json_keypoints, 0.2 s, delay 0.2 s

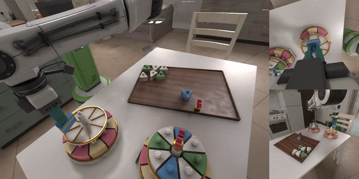R 555 -424 196, 0 0 -100, -100 4 0, 16. Base. Camera 894 -450 484, -50 56 -66, 80 60 -10
{"arm": {"points": [555.1, -424.7, 315.7, 572.7, -425.0, 195.6, 536.6, -423.5, 195.7]}, "base": [0.0, 0.0, 0.000]}

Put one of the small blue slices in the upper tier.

{"arm": {"points": [554.9, -424.2, 306.9, 570.7, -424.6, 186.8, 538.4, -423.3, 186.9]}, "base": [0.1, 0.0, 0.000]}
